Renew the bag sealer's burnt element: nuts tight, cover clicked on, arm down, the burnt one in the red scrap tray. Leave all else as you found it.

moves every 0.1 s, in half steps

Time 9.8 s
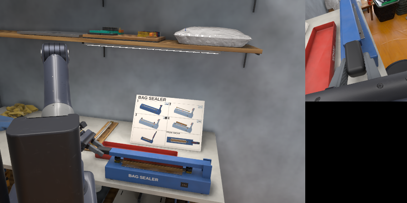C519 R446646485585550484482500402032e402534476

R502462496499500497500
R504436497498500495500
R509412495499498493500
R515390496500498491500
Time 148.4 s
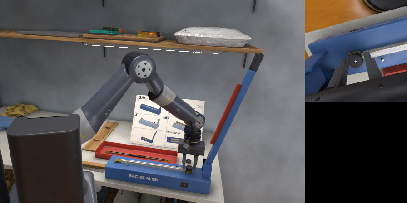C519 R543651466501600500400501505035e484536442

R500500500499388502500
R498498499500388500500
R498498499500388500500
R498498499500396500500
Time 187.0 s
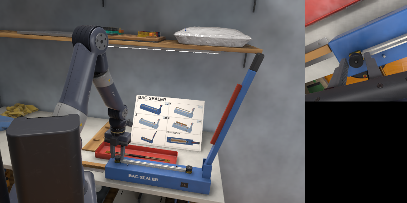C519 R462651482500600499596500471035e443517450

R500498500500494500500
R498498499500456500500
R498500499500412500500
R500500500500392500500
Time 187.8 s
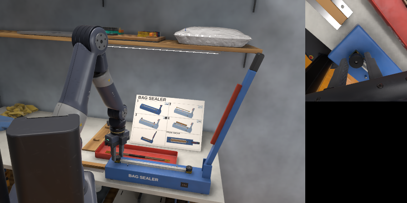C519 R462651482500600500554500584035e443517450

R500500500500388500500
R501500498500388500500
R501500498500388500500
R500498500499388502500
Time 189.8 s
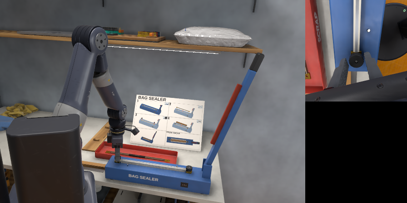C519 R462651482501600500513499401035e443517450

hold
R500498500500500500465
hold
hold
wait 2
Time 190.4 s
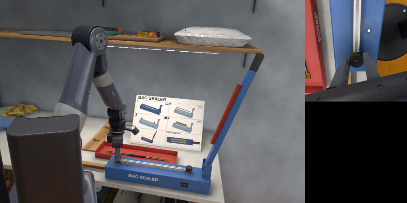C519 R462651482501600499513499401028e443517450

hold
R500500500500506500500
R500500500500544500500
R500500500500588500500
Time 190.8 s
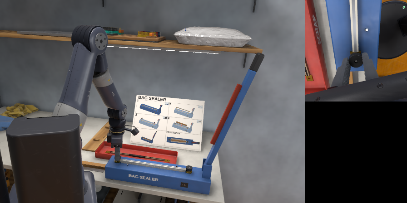C519 R462651482500600499499499400027e443517450

R500500500500608500500
R498500499501612498500
R498500499501612498500
R498500499500612500500
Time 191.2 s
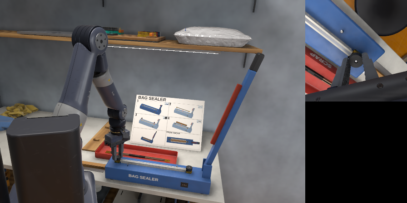C519 R462651482500600499425500434027e443517450

R498500499500612500500
R498500499501610498500
R498500499501612498500
R498500499499612497500
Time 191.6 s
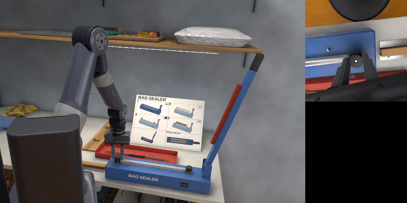C519 R462651482500600500401500512027e443517450

R498500499498614499500
R498500499500612500500
R498500499499612497500
R498500499499614497500
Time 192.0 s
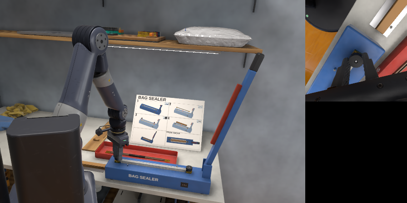C519 R462651482500600500444500583027e443517450

R498500499498612499500
R497500501500612500500
R497500501500612500500
R497500501498612499500
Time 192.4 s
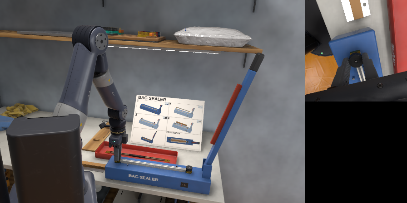C519 R462651482500600500527500596027e443517450

R497500501498612499500
R497500501500612500500
R497500501500612500500
R497500501500612500500
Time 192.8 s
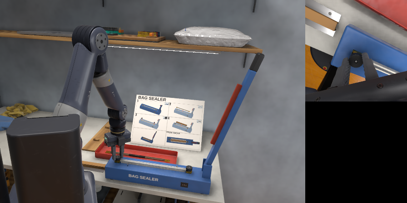C519 R462651482500600499590500544027e443517450

R497500501501614498500
R497500501501608498500
R497500501501570498500
hold
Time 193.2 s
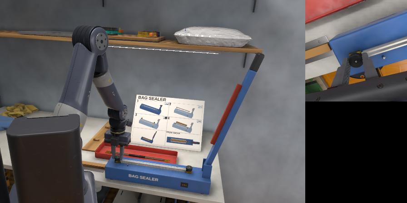C519 R462651482500600500596500473027e443517450

hold
R497500501498500499500
hold
hold
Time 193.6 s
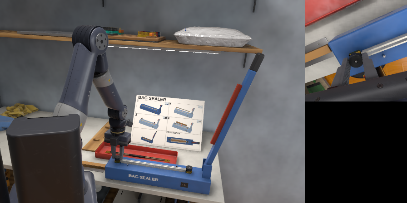C519 R462651482500600499596500470027e443517450

R500500500500500500500
hold
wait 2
R498500499500500500510
R498500499500500500508
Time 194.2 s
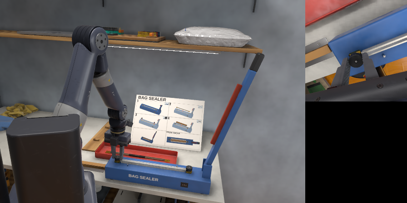C519 R462651482500600499595500470032e443517450

hold
hold
R500500500500498500500
R500500500500464500500
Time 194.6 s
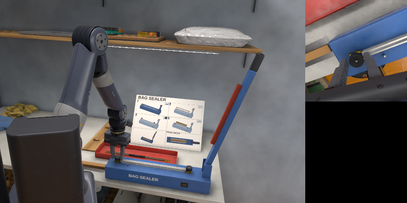C519 R462651482500600499597500474035e443517450

R500498500500420500500
R500498500500396500500
R500500500502390501500
R500500500501388503500
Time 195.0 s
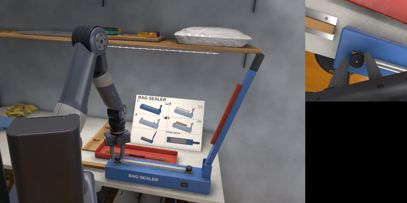C519 R462651482500600500587500550035e443517450

R500500500499390502500
R500500500500390500500
R500500500500390500500
R500498500500390500500
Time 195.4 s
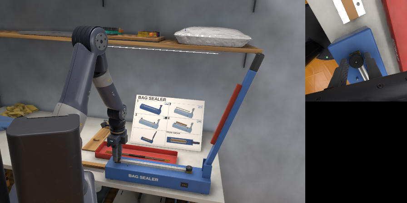C519 R462651482501600499521500598035e443517450

R500498500499390502500
R501500498499390502500
R501500498501388503500
R500500500502388501500
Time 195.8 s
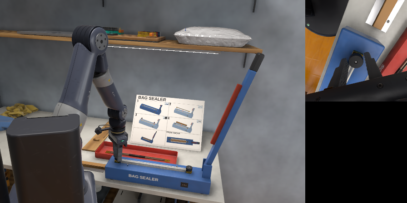C519 R462651482500600500441500580035e443517450

R500500500500388500500
R498500499500390500500
R500500500499390502500
R500498500500388500500
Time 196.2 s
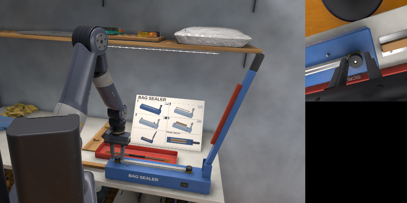C519 R462651482500600499400500509035e443517450

R500498500500388500500
R500500500500390500500
R500500500499390502500
R501500498499390502500
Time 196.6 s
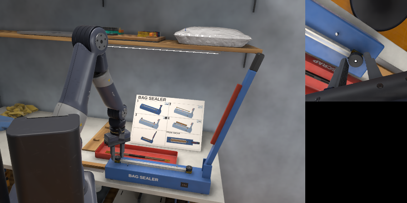C519 R462651482500600499427500431035e443517450

R501500498500390500500
R498500499500390500500
R498498499500392500500
R500498500500422500500
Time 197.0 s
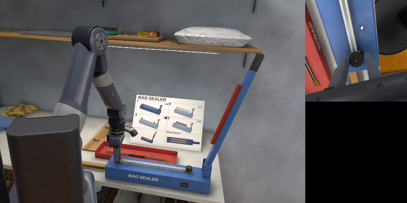C519 R462651482501600499499499400035e443517450

R500500500500468500500
hold
hold
R501500498500500500465
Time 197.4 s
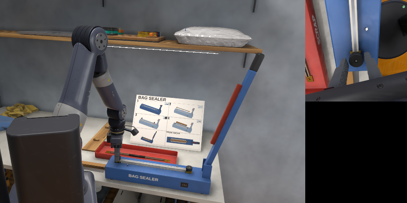C519 R461651482501600499506499400034e443517450

hold
hold
hold
R500498500502502501500
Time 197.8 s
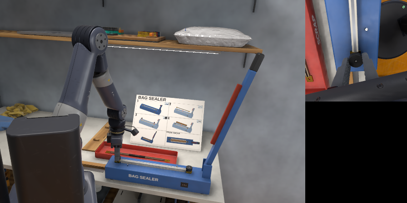C519 R462651482501600499506499400026e443517450

R500498500502534501500
R500498500500578500500
R500498500500604500500
R500498500500608500500
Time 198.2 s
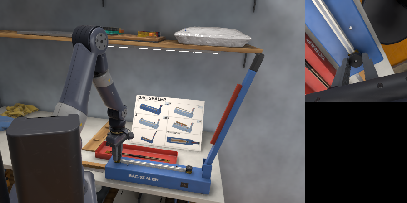C519 R462651482500600500449500414026e443517450

R500498500501610498500
R501498498501610498500
R501498498501610498500
R499498497500610500500
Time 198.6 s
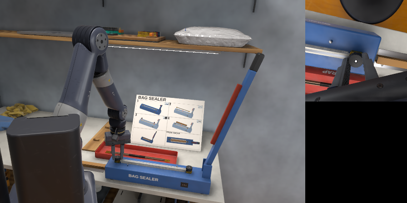C519 R462651482500600500402500480026e443517450

R499498497498612499500
R499498497498610499500
R499498497499610497500
R496498498499610497500
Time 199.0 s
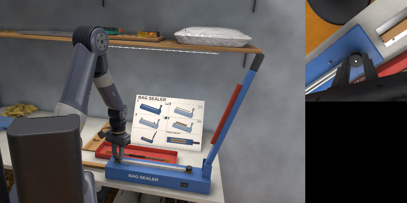C519 R462651482500600500420500560026e443517450

R496498498499610497500
R496498498500610500500
R496498498500610500500
R496498498500610500500
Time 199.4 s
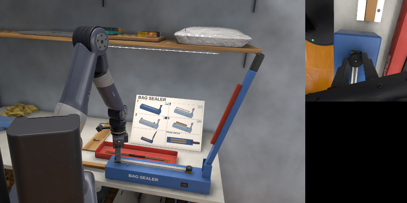C519 R462651482500600500491500600026e443517450

R496498500498610499500
R496498500498610499500
R496498500500610500500
R497498501500610500500
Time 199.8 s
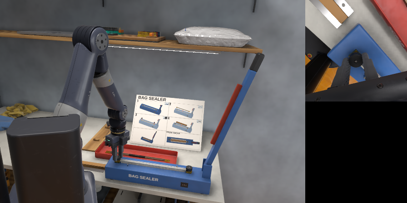C519 R462651482500600500568500573026e443517450

R497498501500610500500
R497498501501608498500
R496498503501600498500
R496498503500588500500
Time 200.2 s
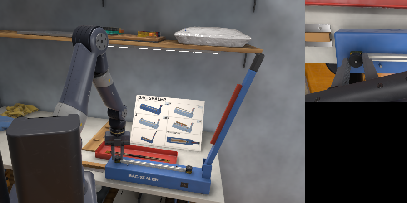C519 R462651482500600500600500504026e443517450

R497498501500570500500
R498498499500552500500
R498498499500532500500
R498498499500514500500
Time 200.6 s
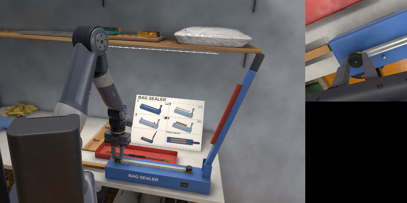C519 R462651482500600500596500472026e443517450

hold
hold
R498498499500502500518
hold
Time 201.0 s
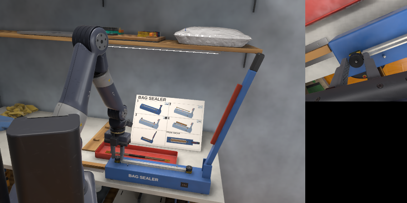C519 R462651482500600500596500471036e443517450

hold
R500500500
R500498500
R500488500
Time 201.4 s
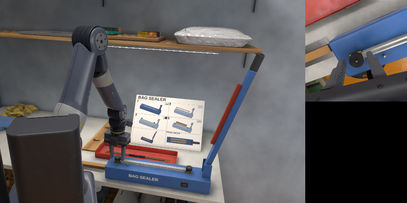C519 R462651482500600499596500471044e443517450

R497480501500498500500
R492474503500492500500
R479472506500484500500
R458476513500472500500
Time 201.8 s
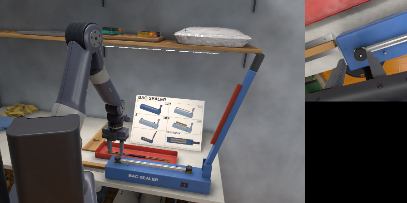C519 R458645483500600500598500480044e439514445

R438484518500458500500
R426492524499440502500
R423496525499424502500
R426500524499414502500
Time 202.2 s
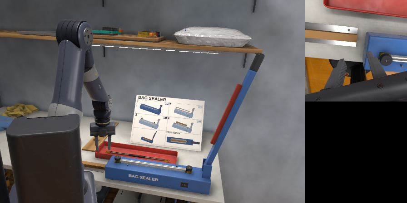C519 R442644489501600499596500529044e432513445

R428502525501408503500
R429506523501408503500
R427510522501410503500
R426514524499416502500
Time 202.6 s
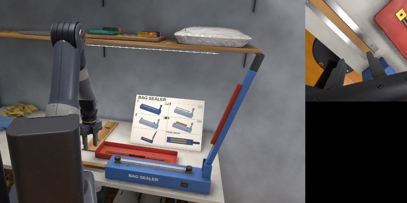C519 R426645494501600499556500583044e425514449

R428516525499428502500
R433520523501446503500
R446522518501462503500
R468522511500476500500
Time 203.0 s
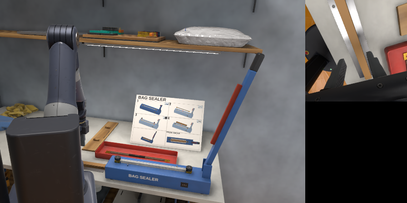C519 R413650498501600499521501598044e418517456

R485516504500488500500
R496508500
R500502500
hold
hold
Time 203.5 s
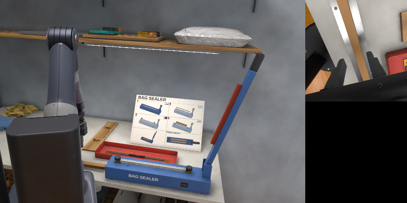C519 R411652499501600499518501598044e417519458

R501508498500500500495
R501520498
R502538501
R502552501502502501500
